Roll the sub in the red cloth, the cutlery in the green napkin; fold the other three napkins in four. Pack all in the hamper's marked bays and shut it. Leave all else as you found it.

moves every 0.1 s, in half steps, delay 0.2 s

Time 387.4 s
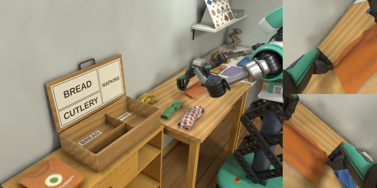C528 R615719722500600500420500560000t512540624i517551626m505546623r487547622l472549609e715663736 L569718683500600500554500416000t513457625i517447626m503453626r487453621l473451609e595662578

L494512506
R500502500
R500500500
hold
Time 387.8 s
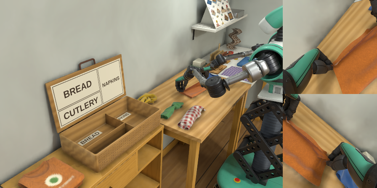C528 R614721722500600500420499560000t512540624i517551626m505546623r487547622l472549609e714664735 L568720684500600500554500416000t513457625i517447626m503453626r487453621l473451609e596663580

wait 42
Rt505521491m500498499r500501500 Lt505477491i503516494m501506497r500499501l499499500
R500500502t504511495i503493497m499506501r499507501l499506501 L498500500t504489496i503509497m500497499r500492501l498493501
R498502504t503494499i503508500m499514502r500513500l499516501 L498502502t502508499i502492499m500490499r499482502l498483501
R496502504t502485500i502512499m499525504r499523501l500519500 L498502504t501513499i499485500m499479501r500482500l500482500
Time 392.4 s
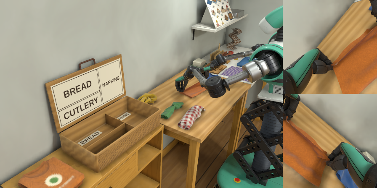C528 R614721722500600500420499560000t512540624i517552626m505546623r487548622l472550610e714664735 L568720684500600500554500416000t515456625i521447626m503453625r487452622l472450609e596663580

R494500504t501483501i501517500m500517501r501515499l501512499 L498500504t501520499i500483500m500483501r501489499l501486499
R492498507t500489501r501508499l501506499 L496498504i500489499m501488500r501493499l502493499
R492498507t500497500i501506500l501504499 L496498504t499508500i500497499l501496499
R493500509i500501500m500501500r500501500 L494500504t499502501
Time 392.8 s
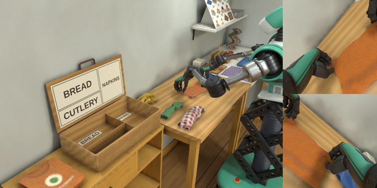C528 R613722724500600500420500560029t515524624i521568626m504569626r488569622l472569610e713664735 L567721685500600500554500416027t516474624i521431626m503432625r488433622l472430609e596663581

R493500509 L494500506l500499500
R491498511 L494500506t500499500
R489498513 L493498509
R485498515 L491498511
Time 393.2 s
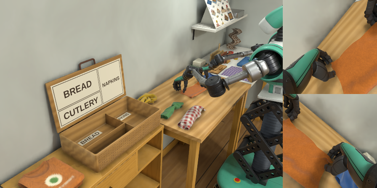C528 R611722726500600500420500560030t515524624i521569626m504569625r488570622l473572609e712664735 L566721686500600500554500416031t515476625i521431625m504430625r487430622l472428609e596663582

R481498517 L489498515
R480498522 L487498515e497492518
R482498521 L485496513
R485494517 L487492513
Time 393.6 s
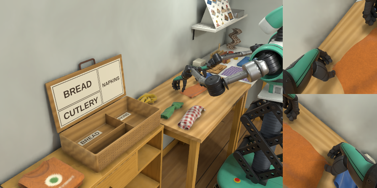C528 R608721729500600500420500560030t515524624i521569626m504569625r488570622l473572609e710664734 L564721689500600500554500416030t515475624i521431625m504430625r487430622l472428609e596663586

R491484511 L491484509
R494470506 L490470505
R496454504 L490456501
R498446504e497476512 L492448499
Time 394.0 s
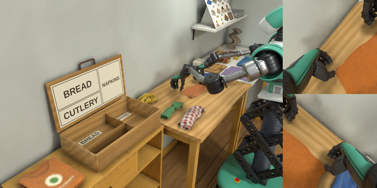C528 R605718732500600500420500560030t515524624i521569626m504569625r488570622l473572609e708662735 L561717691500600500554500416030t515475624i521431625m504430625r487430622l472428609e595661588

R500462502 L496464498
hold
L500498500
hold
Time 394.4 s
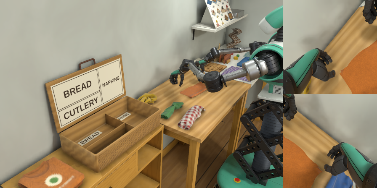C528 R605711733500600500420500560030t515524624i521569626m504569625r488570622l473572609e708659736 L560710691500600500554500416030t515475624i521431625m504430625r487430622l472428609e594659587

hold
hold
R515488515500494500500 L516494501500514500500t500504500i500497500m500497500r500496500l500497500
R531476534500490500500 L530488502500526500500
R541472543500488500500 L538486503500532500500
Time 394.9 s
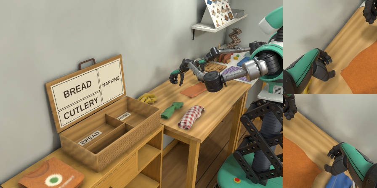C528 R607710735500600500419500558030t515524624i521569626m504569625r488570622l473572609e709659737 L562710691500600500549500413034t515478624i521429625m504429625r487428622l472426609e594659587

R541474541500488500500 L540486505498532500500l500499500
R539476539500488500500 L541488507498534500500
R537476537500488500500 L541490511500534500500
R537480535500488500500 L543494513500532498500e499492508
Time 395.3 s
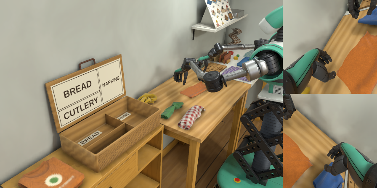C528 R614705742499600500415499552030t515524624i521569626m504569625r488570622l473572609e719655740 L569707692500600499530499405037t515479624i521428625m504427625r487426622l472425609e593658586

R539482535500488500500 L545494515498532498500
R539488533500486500500 L545494515498532500500
R536492531500486500500 L547498517500532500500
R536492531500488500500 L550500522500534498500
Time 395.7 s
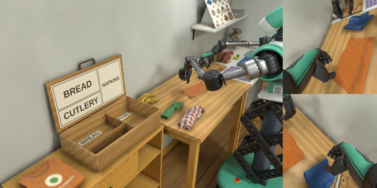C528 R622701749499600500410499544030t515524624i521569626m504569625r488570622l473572609e729650742 L578706695499600498507498400037t515479624i521428625m504427625r487426622l472425609e593657589

R538494529500488498500 L554502526498536498500
R540496529500488498500 L561502534498536500500
R542498529500488500500 L565504537498534502500
R542498529500488500500 L567506541498534500500
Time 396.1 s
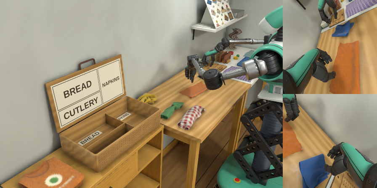C528 R631700756500600500406500534030t515524624i521569626m504569625r488570622l473572609e737647742 L591706701499600498478497402037t515479624i521428625m504427625r487426622l472425609e595658595

R540496525500488500500 L569506543498536500500
R536496523500488500500 L565508541498536500500
R534498522500488500500 L559510538500534500500
R525500518500488500500 L551510532500534500500
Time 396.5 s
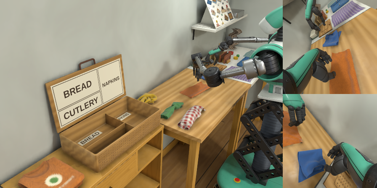C528 R638699761500600500404500527030t515524624i521569626m504569625r488570622l473572609e744644741 L604708709498600496457496410037t515479624i521428625m504427625r487426622l472425609e599659607

R519500513500488500500 L542512527500534502500
R513500509 L534518520498528502500
R507498508 L525526514498520500500e516500529
R502498504 L519534511500514500500e516504523
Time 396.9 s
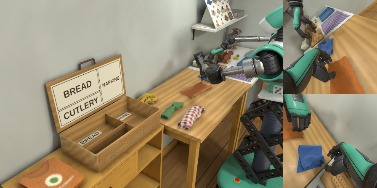C528 R643699764500600500402500519030t515524624i521569626m504569625r488570622l473572609e747642740 L613711715496600496437494422037t515479624i521428625m504427625r487426622l472425609e604660617

R502498502 L515536507500512500500
L508524503500508500500
hold
R500500500 L500500500
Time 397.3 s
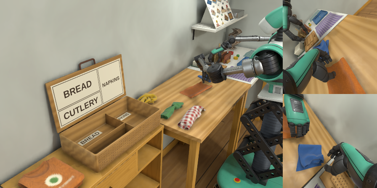C528 R643699764500600500402500519030t515524624i521569626m504569625r488570622l473572609e748642740 L616718716496600496430494428037t515479624i521428625m504427625r487426622l472425609e607661621

hold
L500502498
L500510500
L500518502
L502522502
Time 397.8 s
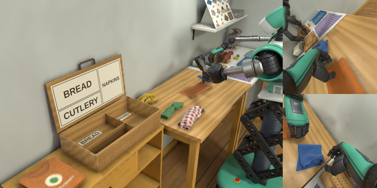C528 R643699764500600500402500519030t515524624i521569626m504569625r488570622l473572609e748642740 L616718716496600496430494428037t515479624i521428625m504427625r487426622l472425609e607661621

L502522502
L500522502
L500520502
L500514500
